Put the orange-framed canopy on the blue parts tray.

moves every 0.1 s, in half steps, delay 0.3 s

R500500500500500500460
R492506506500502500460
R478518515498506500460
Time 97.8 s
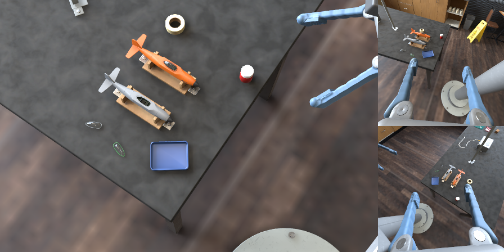C572 R548691340431572502489486598124e632702383 L482732259535550579591500459124e496762165

R458534529497512497500
R443548539497516497460
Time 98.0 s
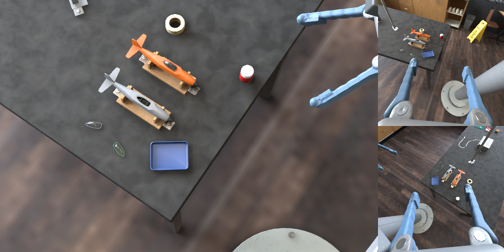C572 R547691341431572502489486598124e632702383 L482732259535550579591500459124e496762165

R431560546497520497460
R425570551496522499460
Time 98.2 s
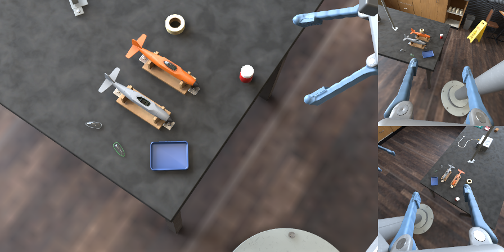C572 R545692342431573503491487599108e632703383 L482732259535550579591500459124e496762165

R420578554495524497471e467546494
R420580554495524497500e463548493
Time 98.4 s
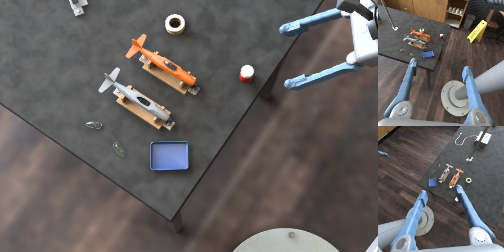C572 R540697346433574506496489599074e630705383 L482732259535550579591500459124e496762165

R421582552495524497500e463542493
R423584553497524497500e471528493
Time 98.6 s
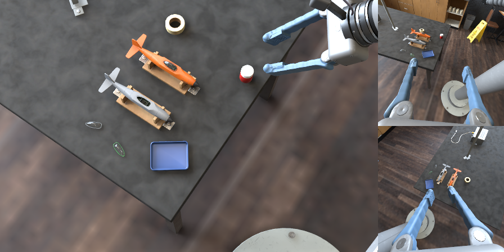C572 R531706352434575510505491599034e627710382 L482732259535550579591500459124e496762165

R425588551497524497500e476516496
R427588552496524499500e480502499
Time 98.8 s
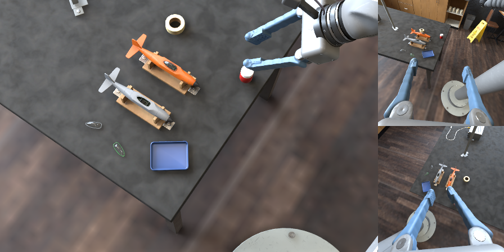C572 R525711356436576512510492599034e624712382 L482732259535550579591500459124e496762165

R430590550496524499500e475502500
R430592548496524499500e469502498
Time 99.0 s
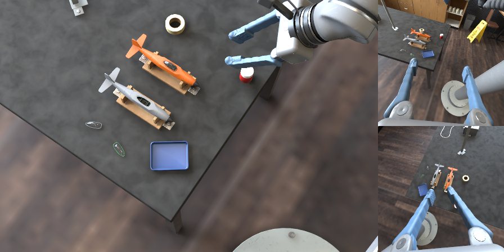C572 R518719360438577516517494598034e621715381 L482732259535550579591500459124e496762165

R433596545495524497500e462504497
R435596545495524497500e459498498
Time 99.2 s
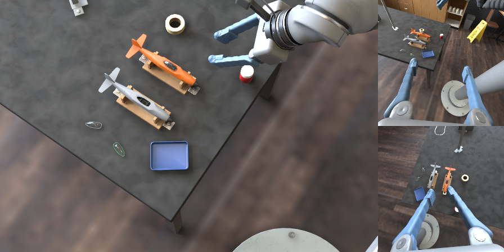C572 R510729366441578520526495596034e618715381 L482732259535550579591500459124e496762165

R437598544496524499500e456500495
R440602541496524499500e454504493
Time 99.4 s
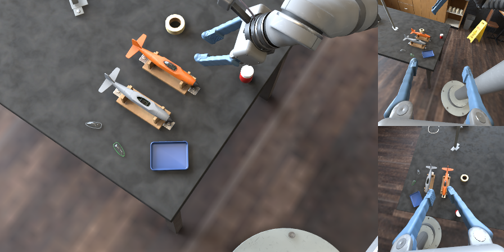C572 R505736369443579522531496595034e616715381 L482732259535550579591500459124e496762165

R448600536496524499500e453508490
R455596532497522497500e455504491
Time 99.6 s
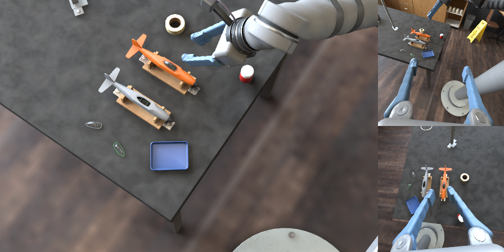C572 R499745373446580525538498592034e612715381 L482732259535550579591500459124e496762165

R465582524496518499500e463500493
R475568518496514499500e471504493
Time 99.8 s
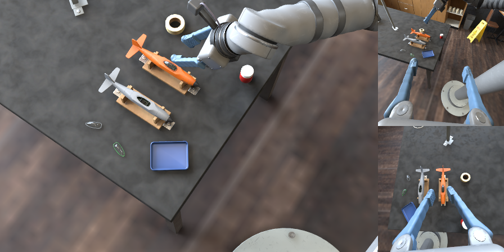C572 R494754377448581528545499589034e608716380 L482732259535550579591500459124e496762165

R485546511498510500500e483508494
hold
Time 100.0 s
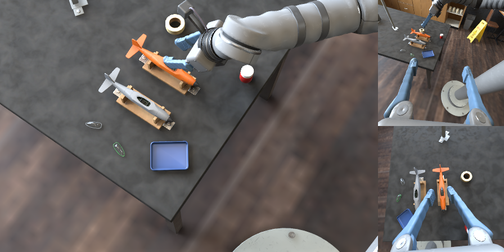C572 R489765380452582530552499585034e602716379 L482732259535550579591500459124e496762165

R498506501
hold
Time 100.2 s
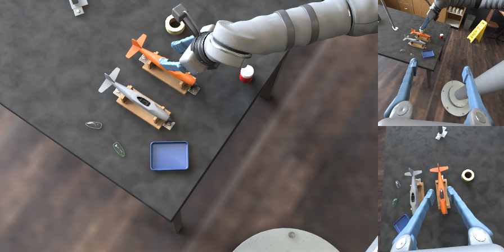C572 R488769381453582531555500584034e601716379 L482732259535550579591500459124e496762165

hold
hold
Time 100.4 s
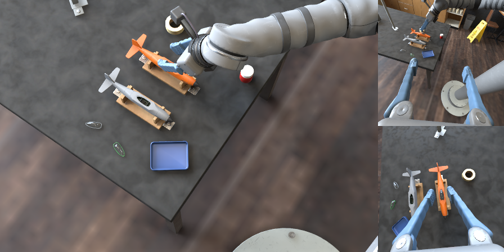C572 R487770382453582532556500583034e599717378 L482732259535550579591500459124e496762165

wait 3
R496516501
R493532504
R490540506
R491536504
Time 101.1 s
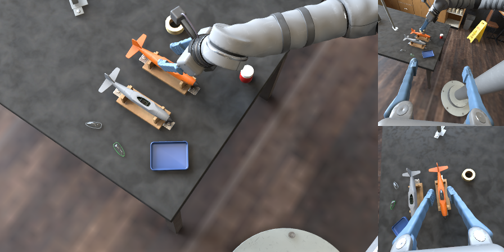C572 R487770382453582532556500583034e599717378 L482732259535550579591500459124e496762165

R493526502
R495518503
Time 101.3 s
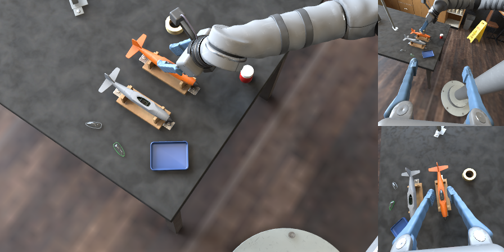C572 R486774382453583532556500583034e599719377 L482732259535550579591500459124e496762165

R498510501
hold
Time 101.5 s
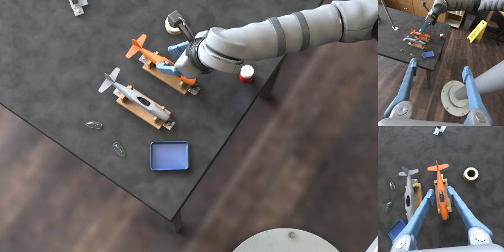C572 R486776382453583532556500583034e598720377 L482732259535550579591500459124e496762165

hold
R500500500500500500477
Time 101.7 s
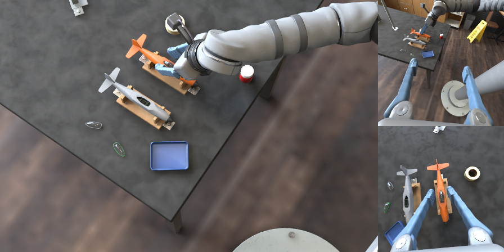C572 R485778382453583532556500583034e598721376 L482732259535550579591500459124e496762165

hold
hold
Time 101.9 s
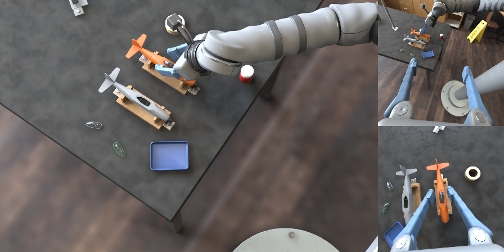C572 R485779382453582532556500583034e598722376 L482732259535550579591500459124e496762165

hold
hold
hold
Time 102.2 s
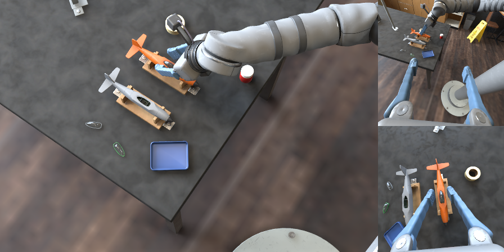C572 R485779382453582532556500583034e598722376 L482732259535550579591500459124e496762165

hold
hold
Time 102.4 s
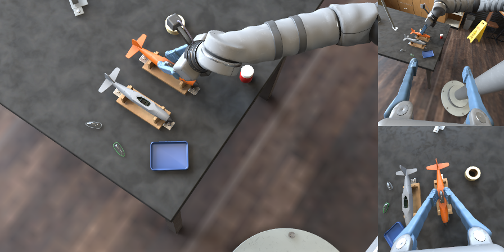C572 R485779382453582532556500583013e598722376 L482732259535550579591500459124e496762165

R500494500
R500486500
R500474500
R500464500
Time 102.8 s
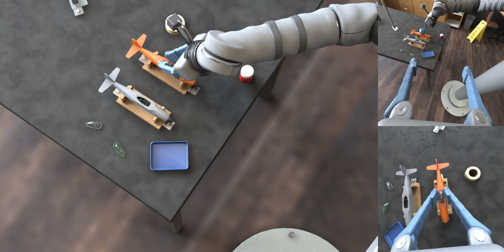C572 R485779383453582532556500583013e598721376 L482732259535550579591500459124e496762165

R500456500
R500456500
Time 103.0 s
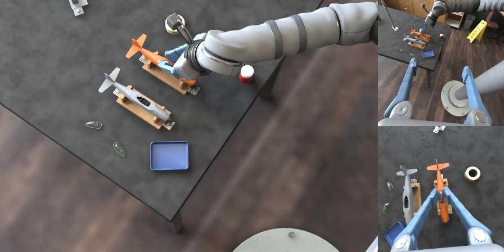C572 R485777382453582532556500583013e598720377 L482732259535550579591500459124e496762165

R500468500
hold
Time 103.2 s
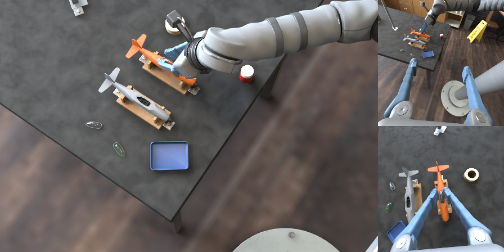C572 R485774382453582532556500583013e598718377 L482732259535550579591500459124e496762165

hold
hold
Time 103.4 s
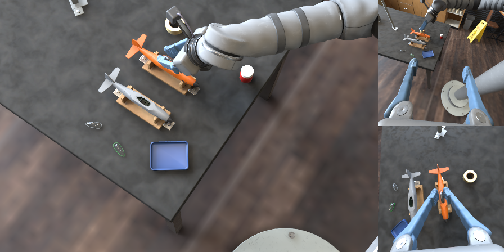C572 R485770382453582532556500583013e598717378 L482732259535550579591500459124e496762165

R499494479500498500500
R499490456500496500500e493482502
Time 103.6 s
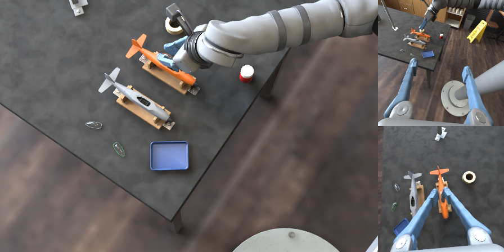C572 R485769382453582532556500583013e598716378 L482732259535550579591500459124e496762165

R500486426500494500500e486472505
R501488407500492500500e479472501
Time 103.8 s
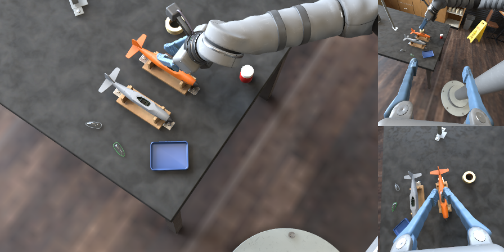C572 R485769382453582532556500583013e597716378 L482732259535550579591500459124e496762165

R499492390500492500500e469470498
R499500382498492500500e458464496
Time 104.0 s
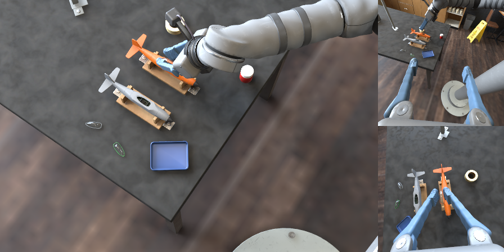C572 R485767376452582531554500584013e596714378 L482732259535550579591500459124e496762165

R498510378498490500500e451464492
R499520380498490500500e446466486
